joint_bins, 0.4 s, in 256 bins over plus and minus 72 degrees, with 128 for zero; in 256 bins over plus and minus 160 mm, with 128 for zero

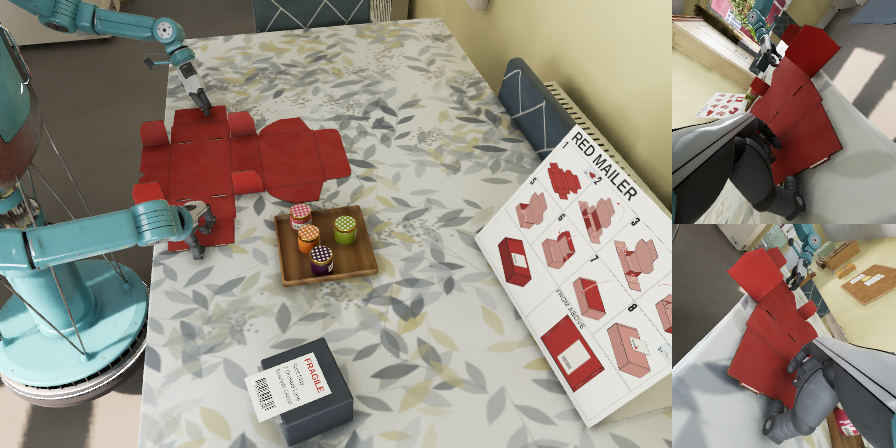R joints 27 41 -33 81 84 -51 -75, 491 -245 0, 23 6 -97, 28 95 13, 29, tips 15 17 107, 16 77 108, 6 44 74. L joints 24 39 -29 83 79 -52 -74, 488 238 0, 23 -6 -97, -29 95 -13, 29, tips 15 -16 107, 16 -77 108, 6 -44 75. Torso joints 318. Base. Camera 636 -1051 831, 11 69 -71, 99 -17 -1

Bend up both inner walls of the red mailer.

128 127 129 128 130 128 127 77 129 128 128 128 128 128 128 128 128 128 128 128 130 128 129 129 78 128 128 128 128 128 128 128 128 128 128 128 128 128
